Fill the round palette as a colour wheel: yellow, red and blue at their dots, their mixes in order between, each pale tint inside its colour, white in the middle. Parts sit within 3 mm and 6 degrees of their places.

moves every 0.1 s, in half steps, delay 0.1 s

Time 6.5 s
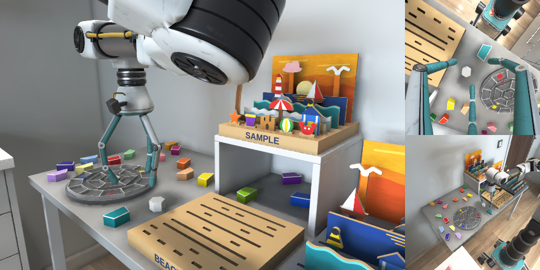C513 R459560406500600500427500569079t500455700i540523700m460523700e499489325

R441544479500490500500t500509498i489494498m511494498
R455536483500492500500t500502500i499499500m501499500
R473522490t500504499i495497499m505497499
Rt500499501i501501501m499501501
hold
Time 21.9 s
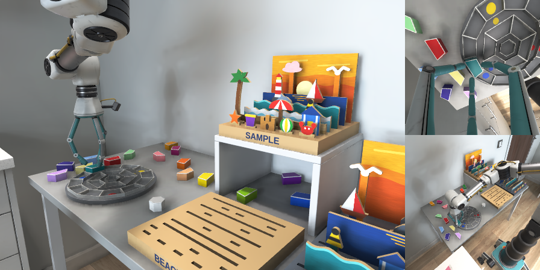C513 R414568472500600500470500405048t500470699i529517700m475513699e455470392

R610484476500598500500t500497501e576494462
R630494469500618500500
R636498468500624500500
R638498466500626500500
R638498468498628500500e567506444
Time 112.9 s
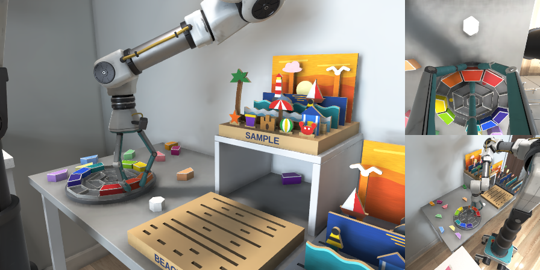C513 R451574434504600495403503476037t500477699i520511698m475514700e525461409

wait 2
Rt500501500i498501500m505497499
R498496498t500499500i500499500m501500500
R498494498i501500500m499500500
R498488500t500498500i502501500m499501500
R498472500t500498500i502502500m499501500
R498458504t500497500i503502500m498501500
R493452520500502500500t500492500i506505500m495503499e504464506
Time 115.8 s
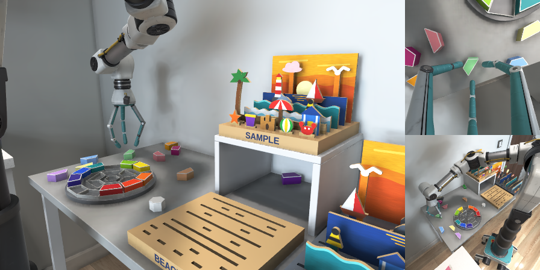C513 R428568518500600500401500515056t500466700i530517700m470518700e470464441

hold
R500524500m501499500
R502548500500498500500
R502558500
R500546500
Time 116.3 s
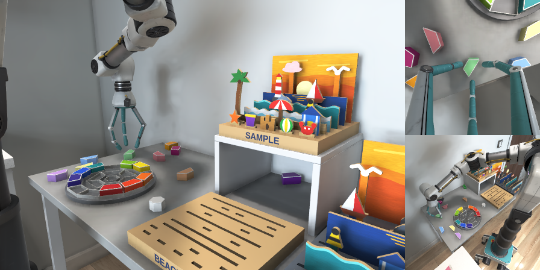C513 R429573518500600500401500514056t500466700i530517700m470517700e467469441

R498528500
hold
hold
hold
hold
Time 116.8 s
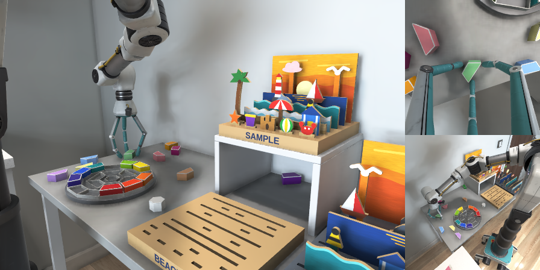C513 R429578519500600500401500514055t500466700i529517700m470517700e465471440

hold
Rt500504500i498499500m503498500
Rt500509500i493496500m508496500
Rt500513500i490494500m512494500
Rt500511500i490494500m510495500
Rt500501500i496497500m501499500
Rt500500499i495496500m499499499
Rt500507497i495496498m507494497
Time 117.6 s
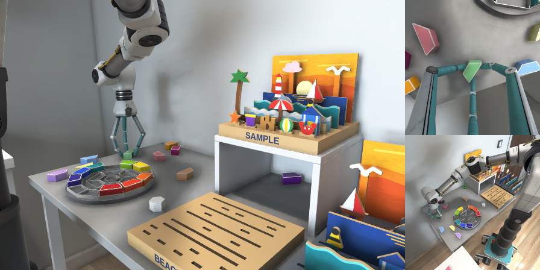C513 R429578519500600500401500514037t500475701i521513700m480513700e465471440

Rt500511497i493495497m510493497
R498494498t500510498
R498474498i495494498m505494498
R498450494e526466505
R497430476500514498500
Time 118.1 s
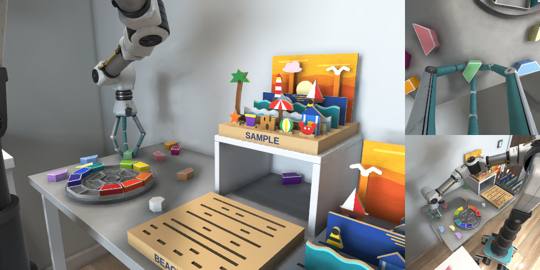C513 R429577519500600500401500514031t500476700i517512699m483512699e467469441

R499422448500532500500
R500428404500560500500
R500440366500584500500i497494499m503493499e626452469
R497460340500600500500e623464459
R496480329498608502500e609480454
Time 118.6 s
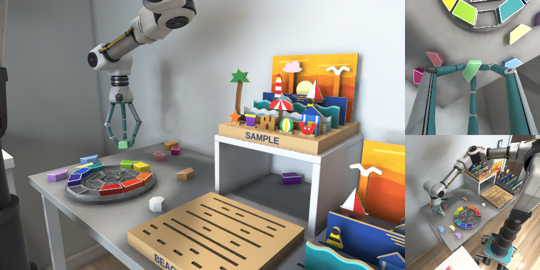C513 R429563503500600501412500547031t500476700i517512699m483512699e489458437

R496498329498608502500e595504449
R495508339498604502500e579520450
R496520368498586502500i498493499
R496526404498564502500
R495522444498538500500
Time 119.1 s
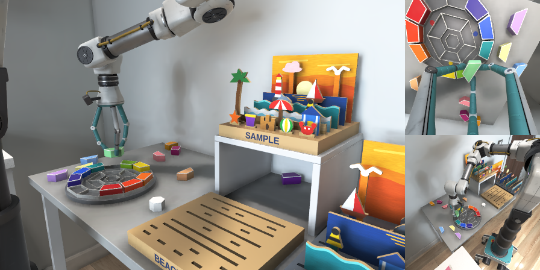C513 R429564471500600501463499593031t500475700i517512699m483512699e505461427

R495512476498518500500
hold
R496500498t500510498m502493499
hold
hold
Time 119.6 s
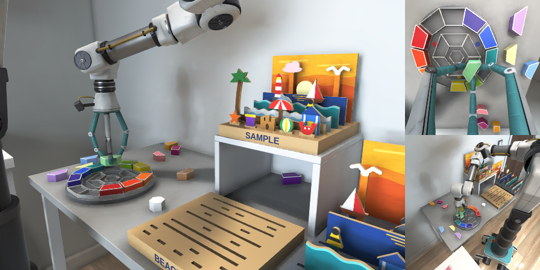C513 R429566466499600500474500597031t500475700i518512699m483512700e506463426

hold
hold
R498500500
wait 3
R500518498
R500534498
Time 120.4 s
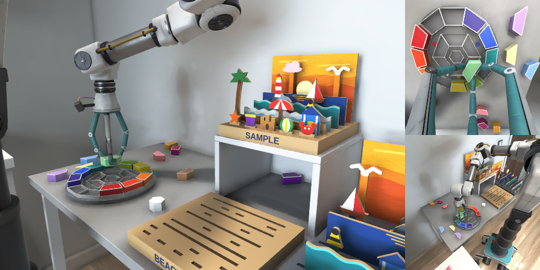C513 R429567466499600500474500597031t500475700i518511699m483512700e506464426

R500542498
R498536498
R498526498
R498518498
hold
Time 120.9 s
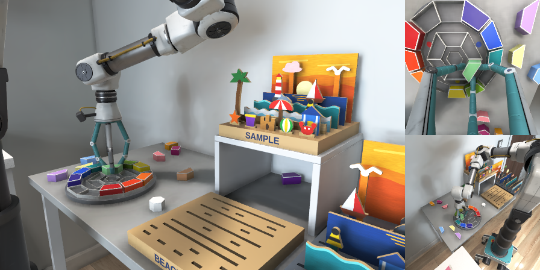C513 R429574466499600500474500597031t500475700i518511699m483512700e504468426

hold
hold
R498502498t500505499i499497500m501497500
R498500498t500501500i500501500m500500501
R498496498t500499500i501501500m499501500
R498490498t500499500i502501500m498501500
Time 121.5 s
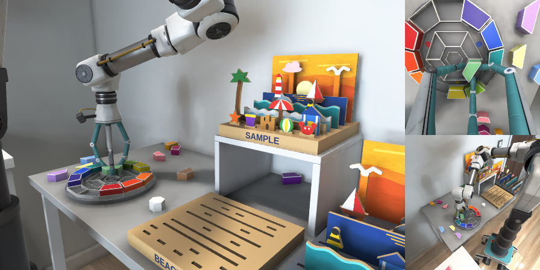C513 R429574466500600500474500597033t500474701i518512699m483512700e504468426

R498476500t500498500i502501500m497501500
R496460502500498500500t500497500i503501500m497501500e506472504
R483452515500494500500t500493499i507503500m492504500
R466454534500488500500t500496499i507503500m493503500
R440468567500480500500t500499499i505502500m494502500
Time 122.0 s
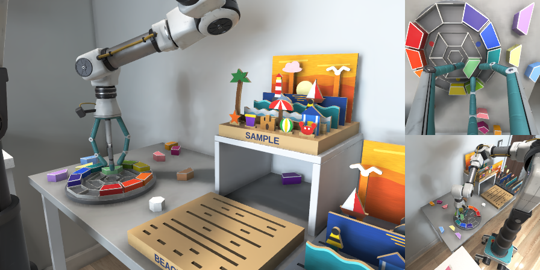C513 R427567468499600500471500596048t500467700i525515700m475516700e503464428

R416484595500474498500
R399492614500468498500i501500500
R393496620500466498500e360504558
R393496620500464500500e353502550
R399500612502466500500e354506538
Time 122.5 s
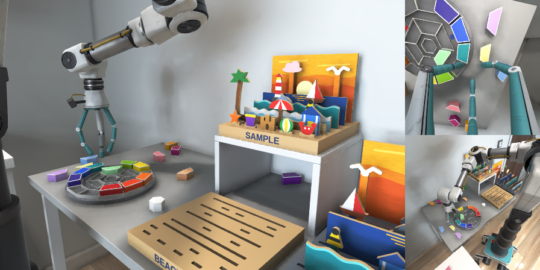C513 R411566488500600499454501589050t500468699i527516700m473516700e478464439

R419508591502472500500e368516524
R442518567502480500500e397520510
R468516536
R485510517
hold
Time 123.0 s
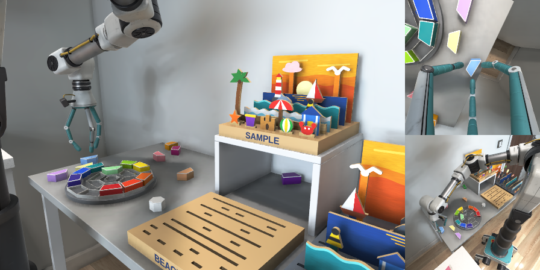C513 R397568504500600499440501580050t500468699i527516700m473516700e459466443

hold
R500498498
hold
hold
R502524500500498500500t500498500i502501500m498501500
R502548502
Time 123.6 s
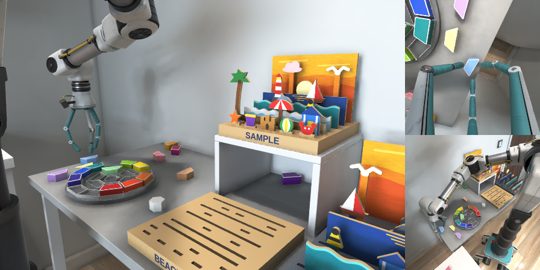C513 R397569504500600500440500580050t500468699i527516700m473516700e458467442

R502558500500496500500i502501500
R500546500
R498526498
R498512498
hold
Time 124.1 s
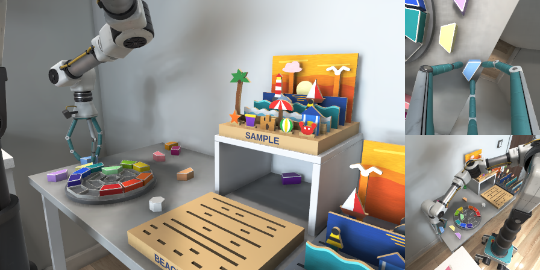C513 R397578505500600499438500579054t500466699i529517700m471517700e455473441

hold
hold
Rt500503500i498498500m503498500
Rt500508500i493495500m507495500
Rt500512500i490494500m511494500
Rt500511500i490494500m510495500
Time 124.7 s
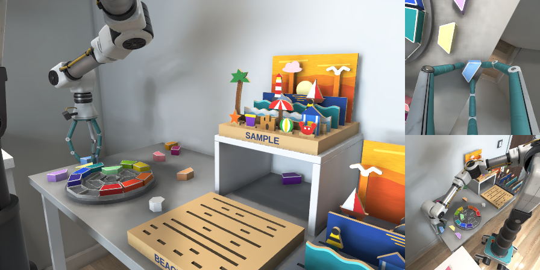C513 R397578505500600500438500579040t500474699i523513700m478513700e455473441

Rt500503499i495498498m505497498
Rt500504498i496496498m504495498
R498494498m502495498
R498474498t500508499i494495499m507495499
R500450496t500508499e520470509
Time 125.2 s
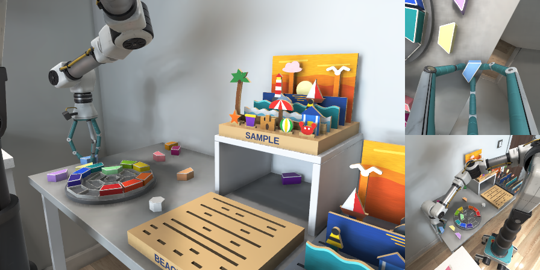C513 R397577505500600500438500579034t500475699i519512699m481512699e456472441

R509430478500492500500e547456511
R521422453500482500500m504495498e580442507
R539428412500466500500
R555442377500454500500
R567462352498444500500m502494498
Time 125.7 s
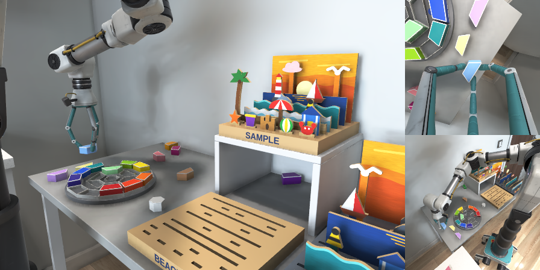C513 R402564494500600501427500568031t500475700i517512699m484512699e473462441

R569480342498440500500
R567496342496440500500i497495499e615478459
R563508349496442500500e595486459
R549520379496454500500e570494466
R535528412498466500500
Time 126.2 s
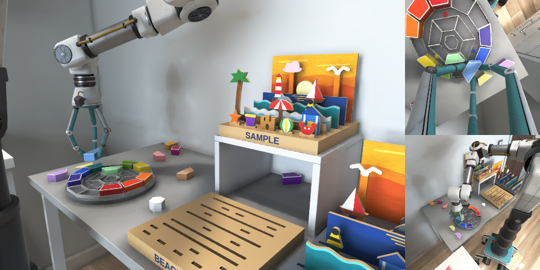C513 R417563463500600500406500533031t500475700i517512699m483512698e497457433

R517524449498480500500i498494498m502494499
R507514474
hold
hold
hold
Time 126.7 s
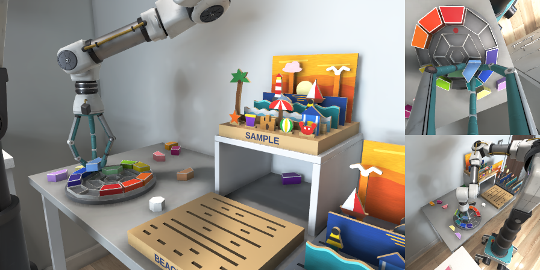C513 R419566456500600499403500525031t500475700i517511698m483511699e500458431

Ri499494499
R496508500
R496528500
R496540500i496496499m505496499
R496540500
R496530500
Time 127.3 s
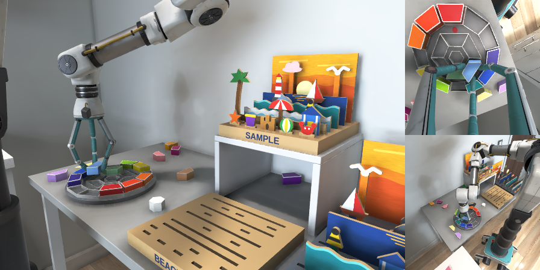C513 R419571456500600499403500525031t500475700i517511699m484512699e499462431

R498520500
R498514498
hold
hold
hold
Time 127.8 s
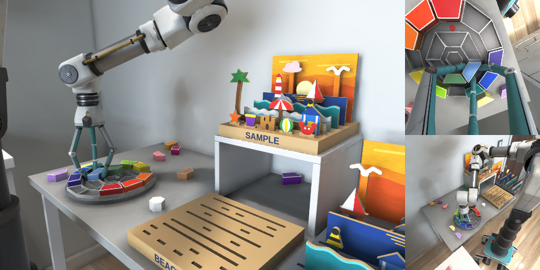C513 R419574457500600499403500525030t500475700i516512699m485511698e498464431

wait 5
R498500498t500506498i497496499m502497499
Rt500502500i499499500m501499500
R498496498t500499500i501500500m499500500
R498490498t500499500i501501500m499501500
R498474500t500499500i502501500m498501500
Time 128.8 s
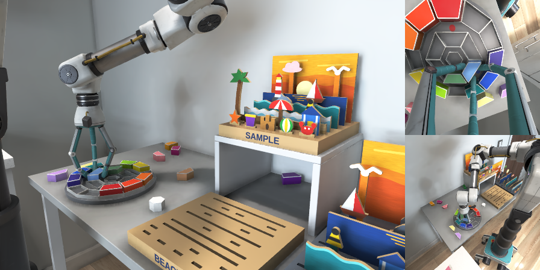C513 R419574457500600499403500525032t500473700i517512699m485512699e498464431

R500458502500498498500t500498500i503501500m498501500
R509450517500492498500t500495500i506503500m494503500
R524454535502482498500i507503501m491503501
R550468569502466496500i506502501e514452501
R573484596504452494500t500500499i504501501m495501501e512454501
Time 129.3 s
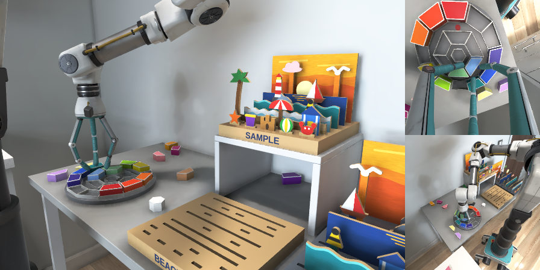C513 R421567460501600500402501519046t500468700i524515699m477515699e500457431

R587494615504442492500i502500500m497500500e504458504
R593498622505440490500
R593498624505438490500i501500500
R593496626503438488500
R593498624503438488500
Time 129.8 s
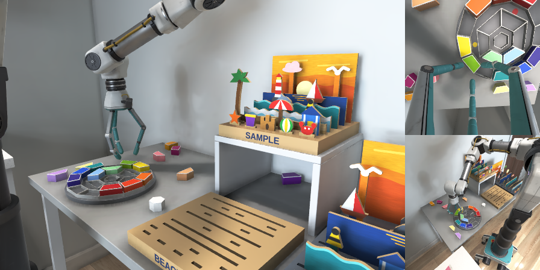C513 R440566484505600504402506479050t500468699i527516700m473515699e500451432

R595496624503438488500e479496513
R595498624503438488500e475504513
R593496624503436488500e465512520
R591498621501438486500e453526523
R586502615501442486500e445534523
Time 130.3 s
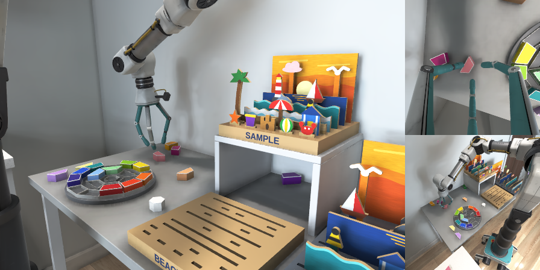C513 R461566511511599508422513439050t500468699i527516700m473515699e494452435

R571514594501452488500e443542519
R550524567500464492500
R528522538
R511510517502490496500
hold
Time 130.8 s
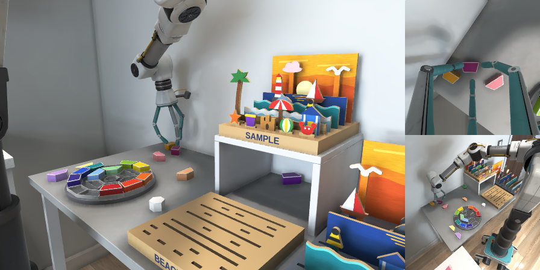C513 R473569527514599510442516420050t500468699i527516700m473515699e485459438

hold
R498498498
hold
R500502500t500495500i505503500m496503500
R502506500
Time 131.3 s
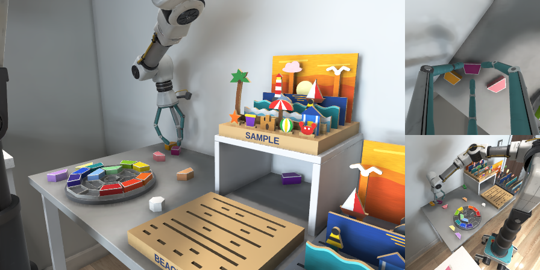C513 R473570528515598511443518420050t500468699i527516700m473516699e485459438

R502516502i504502500
R504528502
R504536502
R504536502
R502528502
